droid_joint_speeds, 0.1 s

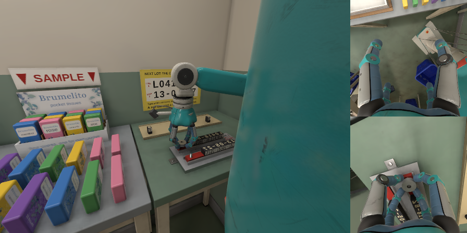R joints -2 62 -7 127 62 -99 134, 292 -416 41, 0 0 -100, -16 -99 0, 30, tips 0 -22 123, 23 0 123, 0 21 123, -21 0 122. L joints 89 55 -49 111 -71 110 -10, 378 179 345, 0 0 -100, 0 -100 0, 126, tips 0 73 123, 73 0 123, 0 -73 123, -73 0 123. Torso joints 503. Base. Head -60 22. Camera 123 -80 284, 47 -80 -37, -86 -50 0

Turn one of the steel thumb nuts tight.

[0.11, 0.32, -0.28, -0.03, 0.17, 0.32, -1.95, 0.72, 0.000, 0.000, 0.000, 0.000, 0.000, 0.000, 0.000, 0.017, -0.001, -0.018, 0.000, -0.001, 0.00, 0.00, 0.00, -0.01, 0.00, 0.00, -0.01, 0.00, 0.000, 0.000, 0.000, 0.000, 0.000, 0.000, 0.000, 0.000, 0.000, 0.000, 0.000, 0.000, 0.000, 0.000, 0.000, 0.00, 0.00, 0.00]
